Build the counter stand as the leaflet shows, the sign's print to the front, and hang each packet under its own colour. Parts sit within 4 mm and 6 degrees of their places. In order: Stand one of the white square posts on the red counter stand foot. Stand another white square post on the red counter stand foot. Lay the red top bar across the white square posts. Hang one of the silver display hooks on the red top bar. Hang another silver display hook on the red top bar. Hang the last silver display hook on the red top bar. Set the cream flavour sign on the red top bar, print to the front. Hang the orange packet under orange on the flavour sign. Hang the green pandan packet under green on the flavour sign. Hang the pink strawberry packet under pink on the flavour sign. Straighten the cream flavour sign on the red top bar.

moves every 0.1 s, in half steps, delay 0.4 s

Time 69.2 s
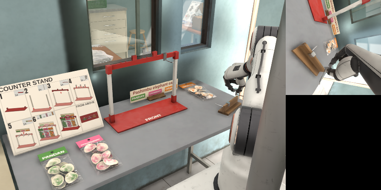C525 R626652594536583543423500564000t530550677i530583680m508550602r487547596l472548587e597554461

R415436483494506500500
R413438484494504500500
R414438481494504500500
R412440480496504499500
R414440479497504499500
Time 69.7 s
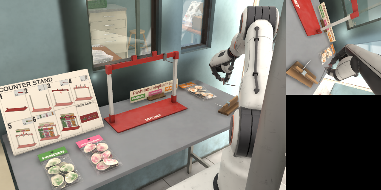C525 R606635590539585535426506568000t530550677i530583680m508550602r487547596l472548587e585538456

R414440479497504499500
R413440477
R413442477497504499500
R413444477
R411442478498504501500
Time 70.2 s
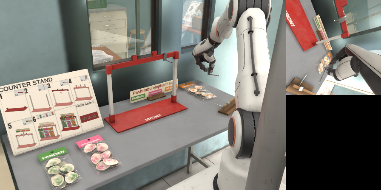C525 R582619586541586531429508570000t530550677i530583680m508550602r487547596l472548587e574527449

R413444477500506500500
R412444475502506499500
R412448475502504499500
R411452476502504499500
R405458478502506499500
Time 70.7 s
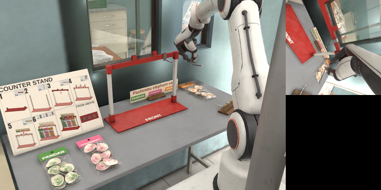C525 R558603580543586529432509573000t530550677i530583680m508550602r487547596l472548587e564520441

R403464480504506499500
R400474484504506499500
R399482486504504499500
R402494489506504498500
R408504494506504498500
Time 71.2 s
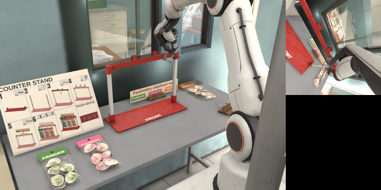C525 R533591575545585529436508576000t530550677i530583680m508550602r487547596l472548587e555516435

R425510496506502498500
R449508499504502499500
R479502498
R495500497
hold
